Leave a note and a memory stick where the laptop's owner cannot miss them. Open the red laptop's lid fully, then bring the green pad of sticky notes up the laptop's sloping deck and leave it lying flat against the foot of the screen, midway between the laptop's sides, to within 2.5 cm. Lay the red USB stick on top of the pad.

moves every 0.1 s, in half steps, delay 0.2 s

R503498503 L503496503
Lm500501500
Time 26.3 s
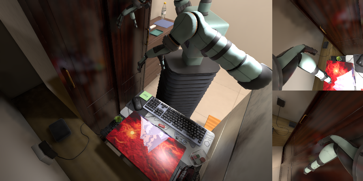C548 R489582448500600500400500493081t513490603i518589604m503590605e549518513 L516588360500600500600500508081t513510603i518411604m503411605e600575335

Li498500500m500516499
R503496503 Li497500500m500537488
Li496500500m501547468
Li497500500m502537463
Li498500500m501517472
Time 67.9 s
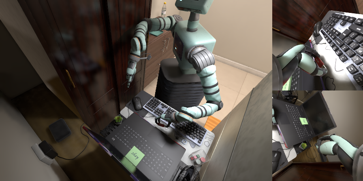C548 R492635393486599507465502406000t527565580i524592602m504534554e518594485 L544693352492599487586500449047t513490605i518435605m503425606e627672375

L435466429494492503500e428486448
L432474429493492504500
L430482428493492507500
L430488425493492507500
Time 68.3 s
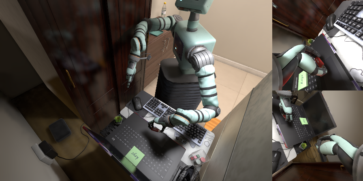C548 R491636393486599507465502406000t527565580i524592602m504534554e518594485 L530683337491598482588500453047t513490605i518435605m503425606e613667360

L430494425493492504500e413490481
L433504431493492504500
L441512438493492504500
L452518449493492504500
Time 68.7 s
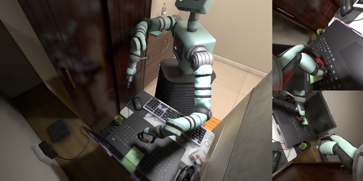C548 R491635393486599507465502406000t527565580i524592602m504534554e518594485 L514680320489597478591501458047t513490605i518435605m503425606e595664354

L464524463494494506500t499487498m501513498
L477524478496496504500
L488522489
L496512496497498500500m501512498
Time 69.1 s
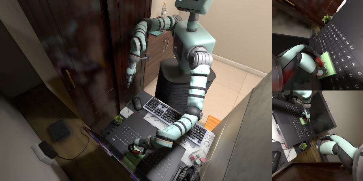C548 R491636393486599507465502406000t527565580i524592602m504534554e518594485 L502685308487596475593503463047t513490605i518435605m503425606e582662353

hold
L503500503
hold
Lt499490499m501509499
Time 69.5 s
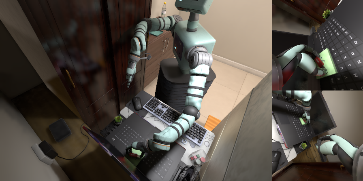C548 R491635394486599507465502406000t527565580i524592602m504534554e518594485 L500688306487595473593503464047t513490604i518436605m503425606e580662353

Lt500497500m500503500
L501498501t500501500i500499500m500499500
Lt500501500i500498500m500499500
Lt500502500i500497500m500498500
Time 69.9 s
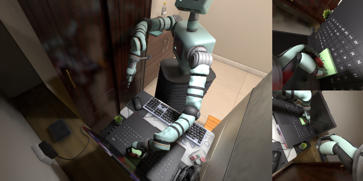C548 R491635393486599507465502406000t527565580i524592602m504534554e518594485 L500688306487595473593503464047t513490605i518436605m503425606e580662353

L503496503t500502500i500496500m500498500
Lt500506500i500491500m500494500
L501492501t500510500i500482500m501491500
L501488501i500482499m501494499
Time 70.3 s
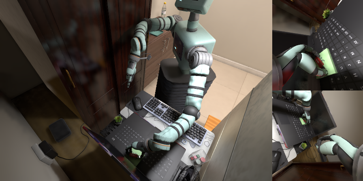C548 R491636393486599507465502406000t527565580i524592602m504534554e518594485 L500688306487595473593503464052t513492605i518434605m502423606e580662353

L503482503i500491500m501498500
L506474508i499500500m500502500
L516458518i500503501m500504500
L526444531i500503500e524498495
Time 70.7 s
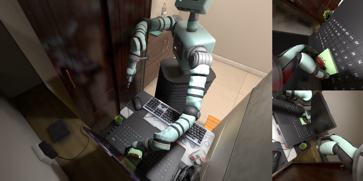C548 R491636393486599507465502406000t527565580i524592602m504534554e518594485 L500686306487595473593503464074t513502605i518416605m503416605e581662353

L539436546e538500495
L551432560500500497500e554498493
L560434568
L562438571
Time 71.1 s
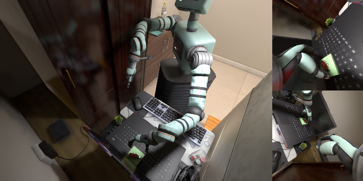C548 R491635393486599507465502406000t527565580i524592602m504534554e518594485 L506675312487595473593503465071t513502605i518420605m503419605e587661352

L560444568
L554450565503500500500
L548458557e542490499
L539468546503502503500e533494503
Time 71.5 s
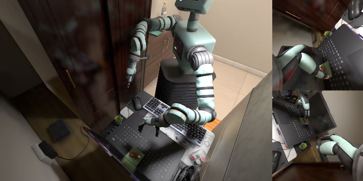C548 R491635393486599507465502406000t527565580i524592602m504534554e518594485 L519662327488595472594501465071t513503605i518420605m503419605e602659350

L522482526e518496501
hold
L501496501
hold
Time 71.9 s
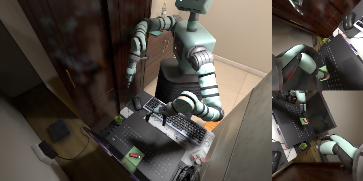C548 R491635394486599507465502406000t527565580i524592602m504534554e518594485 L526656336486595473593503464071t513503605i518420605m503419605e610657350

hold
hold
hold
hold
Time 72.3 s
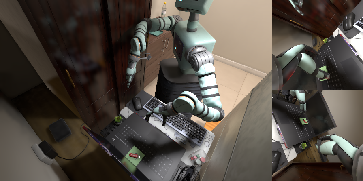C548 R491636393486599507465502406000t527565580i524592602m504534554e518594485 L526656336487595473593503464071t513503605i518420605m503419605e610657350

hold
hold
hold
hold
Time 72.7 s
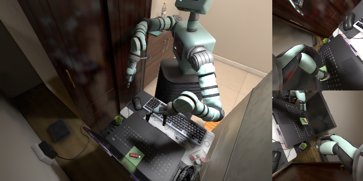C548 R491635393486599507465502406000t527565580i524592602m504534554e518594485 L526656336487595473593503464071t513503605i518420605m503419605e610657350

hold
hold
hold
hold
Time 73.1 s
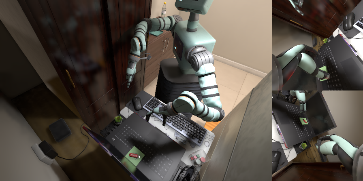C548 R491636393486599507465502406000t527565580i524592602m504534554e518594485 L526656336487595473593503464071t513503605i518420605m503419605e610657350

done
